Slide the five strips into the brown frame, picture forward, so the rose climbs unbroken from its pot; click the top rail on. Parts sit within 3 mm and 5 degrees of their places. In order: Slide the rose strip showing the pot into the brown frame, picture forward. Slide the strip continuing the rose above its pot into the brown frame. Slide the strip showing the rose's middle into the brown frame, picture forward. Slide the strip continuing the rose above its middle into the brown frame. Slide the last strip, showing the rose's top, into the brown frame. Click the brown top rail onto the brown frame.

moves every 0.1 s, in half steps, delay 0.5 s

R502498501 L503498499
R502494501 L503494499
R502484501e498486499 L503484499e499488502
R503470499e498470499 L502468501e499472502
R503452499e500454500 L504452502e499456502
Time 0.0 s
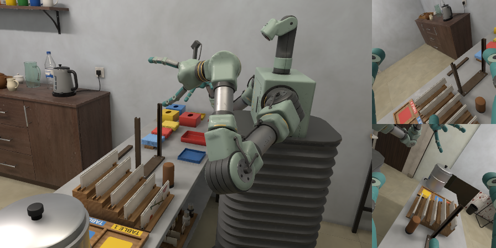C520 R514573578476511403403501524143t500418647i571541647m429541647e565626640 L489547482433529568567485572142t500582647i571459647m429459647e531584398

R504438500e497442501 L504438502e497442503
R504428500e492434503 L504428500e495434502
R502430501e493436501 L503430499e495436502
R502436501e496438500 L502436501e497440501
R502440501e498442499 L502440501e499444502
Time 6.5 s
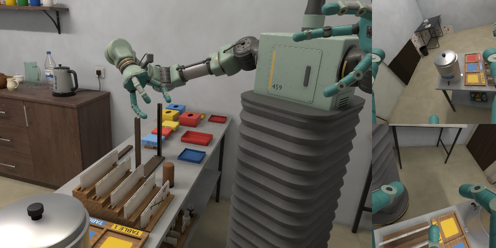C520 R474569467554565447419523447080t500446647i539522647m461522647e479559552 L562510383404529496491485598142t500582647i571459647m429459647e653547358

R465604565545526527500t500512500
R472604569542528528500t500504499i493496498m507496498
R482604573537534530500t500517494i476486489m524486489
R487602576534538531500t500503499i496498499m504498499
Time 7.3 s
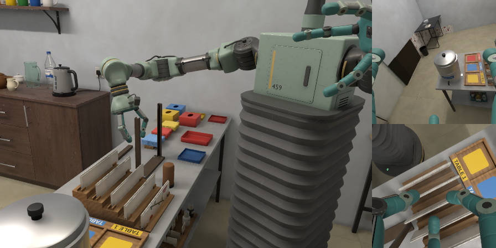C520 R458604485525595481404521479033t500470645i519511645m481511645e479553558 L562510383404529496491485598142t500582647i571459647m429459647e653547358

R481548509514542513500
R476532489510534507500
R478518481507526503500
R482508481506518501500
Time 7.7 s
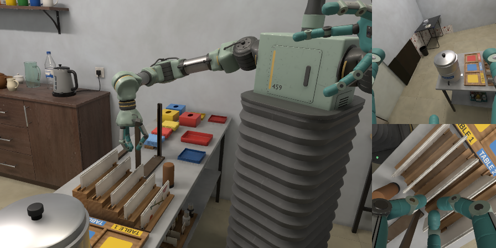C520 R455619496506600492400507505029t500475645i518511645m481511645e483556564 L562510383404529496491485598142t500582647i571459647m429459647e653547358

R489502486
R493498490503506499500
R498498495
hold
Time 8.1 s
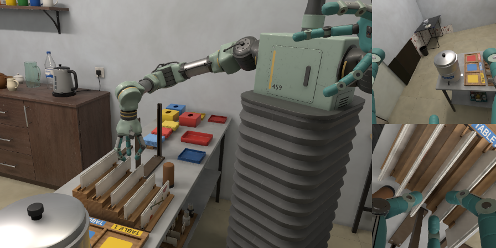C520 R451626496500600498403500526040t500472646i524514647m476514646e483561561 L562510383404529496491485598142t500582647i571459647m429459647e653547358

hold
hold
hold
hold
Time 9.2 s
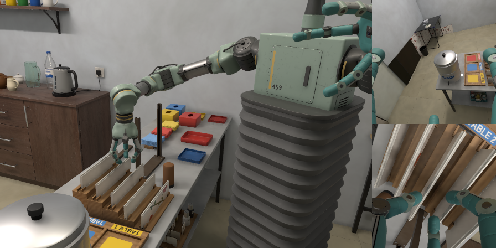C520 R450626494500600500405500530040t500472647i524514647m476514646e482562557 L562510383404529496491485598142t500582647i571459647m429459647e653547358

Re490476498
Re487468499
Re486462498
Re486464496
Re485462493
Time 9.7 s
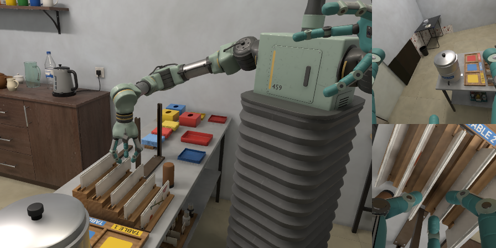C520 R450626494500600500405500530040t500472647i524514647m476514646e481561557 L562510383404529496491485598142t500582647i571459647m429459647e653547358

hold
hold
hold
hold
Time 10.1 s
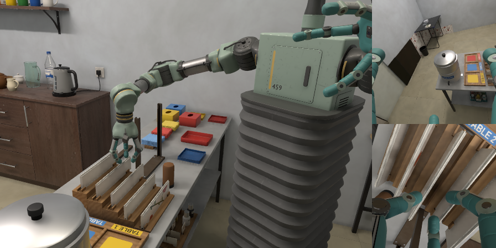C520 R450626494500600500405500530040t500472647i524514647m476514646e479556557 L562510383404529496491485598142t500582647i571459647m429459647e653547358

hold
R504502502t500501500i499500500m501500500
R504526502t500505500i496497500m504498500
R504552502
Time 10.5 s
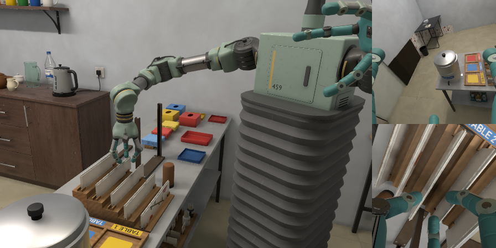C520 R450626494500600500405500530040t500472647i524514647m476514646e478552557 L562510383404529496491485598142t500582647i571459647m429459647e653547358

R503572503499502502500t500505500i496497500m504498500
R501580503t500505500i495498500m504498500
R501576503t500505500i495498500m504498500
R501568503t500505500i495498500m504498500
R504560502t500505500i495497500m504497500
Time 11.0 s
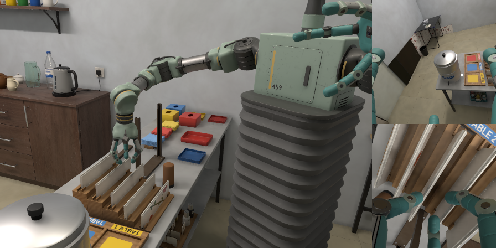C520 R450630495500600500405500531034t500476647i522512647m478513647e479554557 L562510383404529496491485598142t500582647i571459647m429459647e653547358

R504552502t500505500i495497500m504497500
R504534502t500505500i495497500m504497500
R502518501t500499500i500499500m504497500
Rm505497500
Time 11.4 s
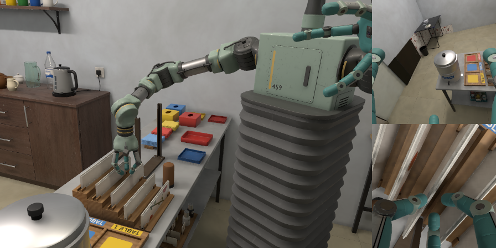C520 R450642495500600500405500531023t500482647i516510647m482510647e480560555 L562510383404529496491485598142t500582647i571459647m429459647e653547358

hold
Rm505497500
Rm505496500
Rm506496499
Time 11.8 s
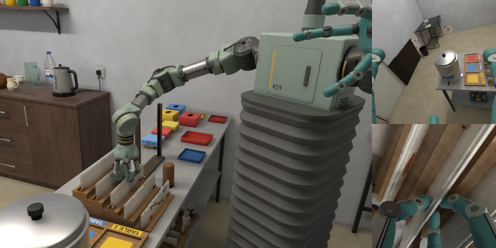C520 R450649495500600500405500531015t500485647i512508647m487508647e481563553 L562510383404529496491485598142t500582647i571459647m429459647e653547358

Rt500502499i498499499m503498498
R502496501t500517491i480489487m520488484
R502488501t500531480i464480469m534479465
R502474501t500539470i460477455m539475450
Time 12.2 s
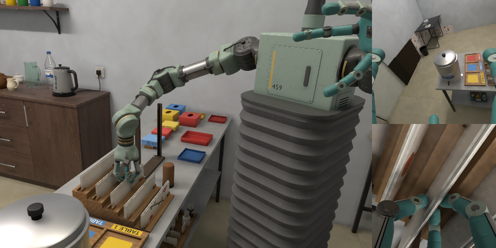C520 R450649495500600500405500531014t500483647i514507647m491506648e481563553 L562510383404529496491485598142t500582647i571459647m429459647e653547358

R501444503i463478457m537475453
R501414503i464478458m538476452
R501388503500502500500t500536472
R502372501500508500500
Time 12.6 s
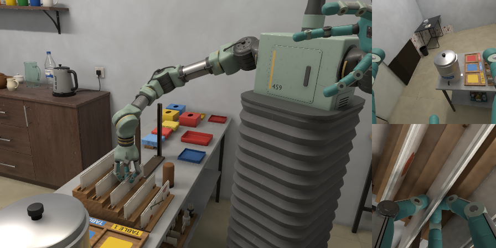C520 R450649495500600500405500531004t500485646i507505644m496505645e481563553 L562510383404529496491485598142t500582647i571459647m429459647e653547358

R499366502500520500500m537475453
R498368504501538498500
R495370506501560498500
R492374507501578498500
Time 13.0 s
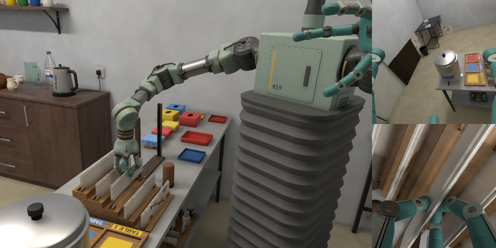C520 R450638495499600500405499531003t500486645i506505643m497505644e480558556 L562510383404529496491485598142t500582647i571459647m429459647e653547358

R490380508502588501500
R490388508502592501500
R489394510502594501500
R490398513503596499500
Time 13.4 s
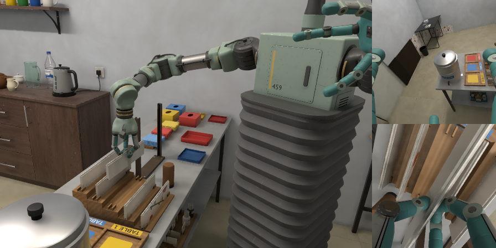C520 R449618495500600500412500547003t500486645i506505643m497505644e478548559 L562510383404529496491485598142t500582647i571459647m429459647e653547358

R493404521503598499500
R498414528502598501500
R503428541502596501500
R510442553502594501500
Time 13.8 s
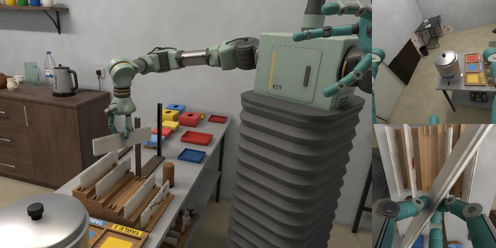C520 R447600496500600501444499583003t500486645i506505643m497505644e477542560 L562510383404529496491485598142t500582647i571459647m429459647e653547358

R516458569502592501500
R521472583504590502500
R528486597504590502500
R533494606504592502500
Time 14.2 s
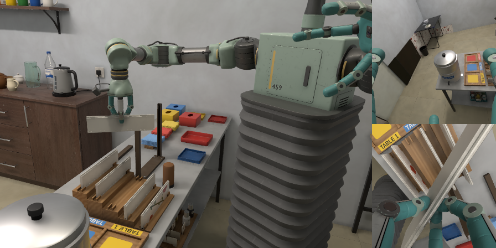C520 R446586500500600502494498600003t500486645i506505643m497505644e477537562 L562510383404529496491485598142t500582647i571459647m429459647e653547358

R536500612504592502500
R537502614503594503500
R539502615503594503500
R539502615503594503500
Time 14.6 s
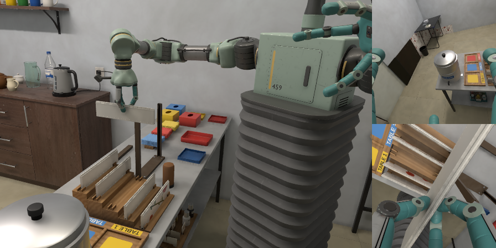C520 R448581512501600503543497590003t500486645i506505643m497505644e482535571 L562510383404529496491485598142t500582647i571459647m429459647e653547358

R539502615504594502500
R537502614504594502500
R535500609503588503500
R533500599503582503500
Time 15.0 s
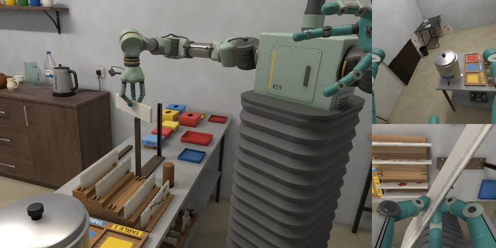C520 R454582530501600504582497558003t500486645i506505643m497505644e492530586 L562510383404529496491485598142t500582647i571459647m429459647e653547358

R529500584501568503500
R524500566501556503500
R517500548501540503500
R513500535502528501500
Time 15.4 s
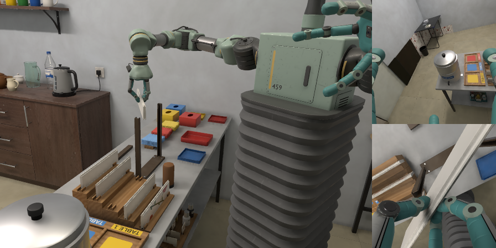C520 R459582548502600505599498511003t500486645i506505643m497505644e505521598 L562510383404529496491485598142t500582647i571459647m429459647e652547358

R510498522502518501500
R507498514
R506496507500506500500
hold
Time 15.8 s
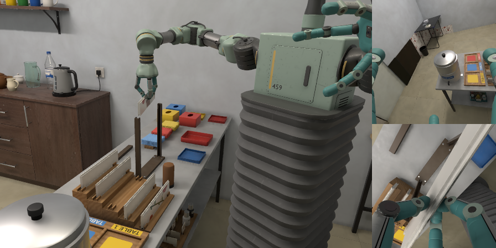C520 R463583560502600505597499477003t500486645i506505643m497505644e514516604 L562510383404529496491485598142t500582647i571459647m429459647e652547358

hold
hold
R503506499498502499500
R506514496498506499500
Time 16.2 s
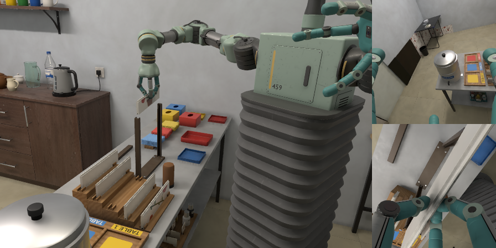C520 R464583563502600505595500469003t500486645i506505643m497505644e516516605 L562510383404529496491485598142t500582647i571459647m429459647e652547358

R506522496
R505526498498504499500
R503522497
R502518496
R501510494
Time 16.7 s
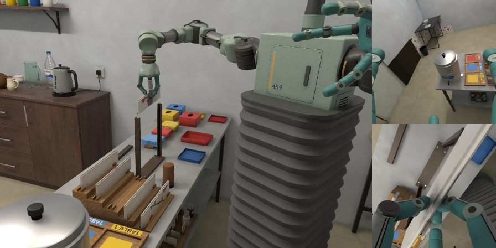C520 R464584563503600505595499468003t500486645i506505643m497505644e516516605 L562510383404529496491485598142t500582647i571459647m429459647e652547358

R501506494
R502504496497500501500
R503506499494500504500
R504508502492500503500
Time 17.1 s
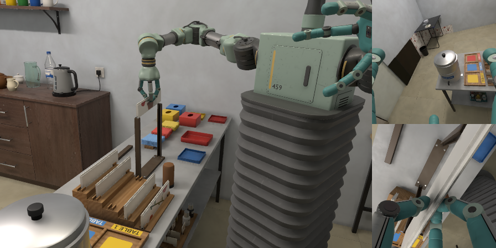C520 R464588562503600504594498466003t500486645i506505643m497505644e516517604 L562510383404529496491485598142t500582647i571459647m429459647e652547358

R505510504492500503500
R505516504
R505518504
R503514503
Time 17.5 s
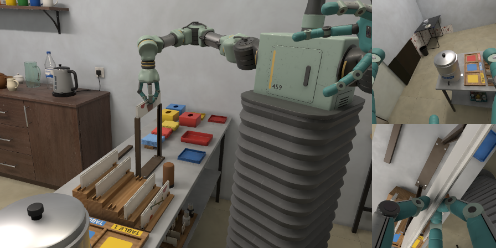C520 R464589561503600503594498466003t500486645i506505643m497505644e516517604 L562510383404529496491485598142t500582647i571459647m429459647e652547358

hold
hold
R504498502
hold
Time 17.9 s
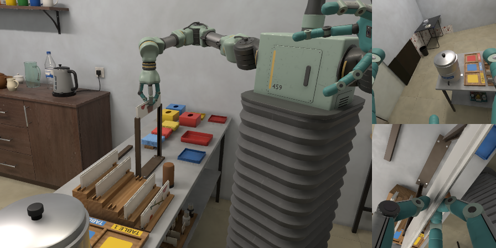C520 R464592562502600499594498466003t500486645i506505643m497505644e517517605 L562510383404529496491485598142t500582647i571459647m429459647e652547358

hold
R503530499
R503564499
R503592499
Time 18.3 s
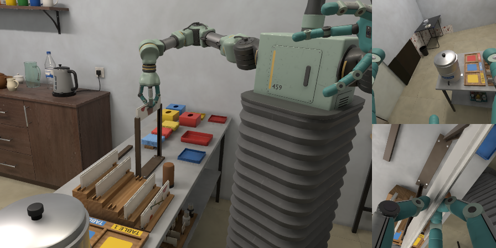C520 R464593562502600499594498466003t500486645i506505643m497505644e517518605 L562510383404529496491485598142t500582647i571459647m429459647e652547358

R504602502e473530487
R504606502
R504606502499500502500
R504606502
R504604502
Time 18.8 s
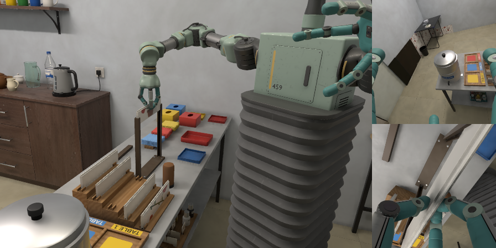C520 R464599562502600499594498466003t500486645i506505643m497505644e515519604 L562510383404529496491485598142t500582647i571459647m429459647e652547358

R503604499
R503604499
R503606499
R504606502
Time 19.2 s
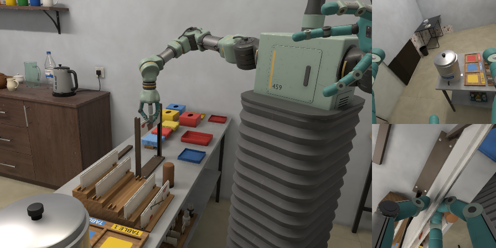C520 R464616562502600499594498466003t500486645i506505643m497505644e510524602 L562510383404529496491485598142t500582647i571459647m429459647e652547358

R504606502
R504602502
R502588501
R502570501
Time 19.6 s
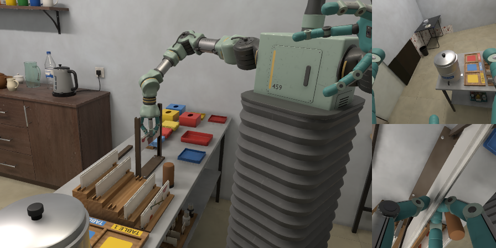C520 R464634562502600499594498466003t500486645i506505643m497505644e503529596 L562510383404529496491485598142t500582647i571459647m429459647e652547358

R502550501
R504534502
R503518499
R502508501
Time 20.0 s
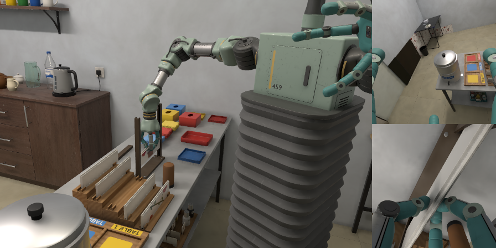C520 R464651562502600499594498466003t500486645i506505643m497505644e496536589 L562510383404529496491485598142t500582647i571459647m429459647e652547358

hold
hold
hold
hold
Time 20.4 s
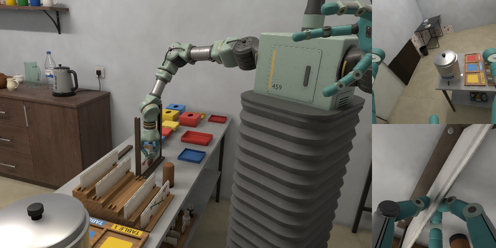C520 R464659562502600499594498466003t500486645i506505643m497505644e493541586 L562510383404529496491485598142t500582647i571459647m429459647e652547358

R503498499t500520488i478486482m523485480
R503496499t500499500i499500500m501500500
Rt500499500i501501500m499501500
Rt500498500i502501500m498501500
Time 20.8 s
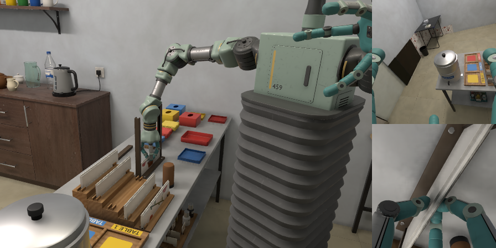C520 R464660562501600499594498466003t500486645i506505643m497505644e493541586 L562510383404529496491485598142t500582647i571459647m429459647e653547358

Rt500498499i502501499m498501499
hold
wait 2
R503470499t500496501i505503501m492503501
R501442498t500491501i512506502m484506501
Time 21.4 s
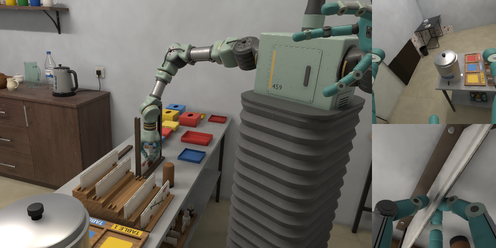C520 R464660562501600499594498466010t500483645i509507644m494507645e493541586 L562510383404529496491485598142t500582647i571459647m429459647e652547358

R500398496t500492502i512506503m484506502
R500368496t500494501i510504502
R501344494m494502501e562438562
R503336495e568448562
R503332495
